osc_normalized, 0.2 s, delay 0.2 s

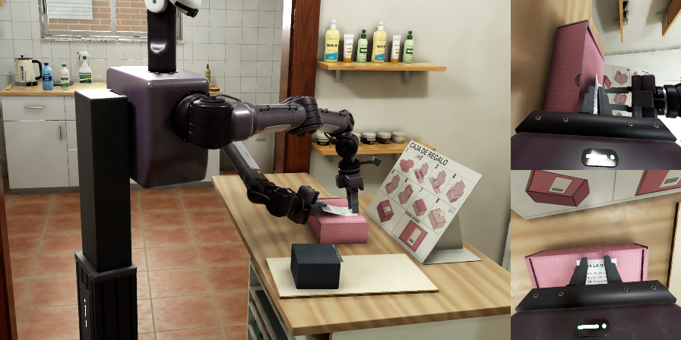R 677 -86 959, 16 -7 -98, -42 -91 0, 30. L 581 -41 963, 94 20 -28, 31 -15 94, 6. Base. Camera -544 -1336 1583, 53 80 -29, 84 -55 4

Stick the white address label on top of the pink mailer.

[0.000, 0.000, 0.000, 0.000, 0.000, 0.000, 0.45, 0.004, -0.001, 0.003, 0.000, 0.000, 0.000, 0.76, 0.000, 0.000, 0.000]
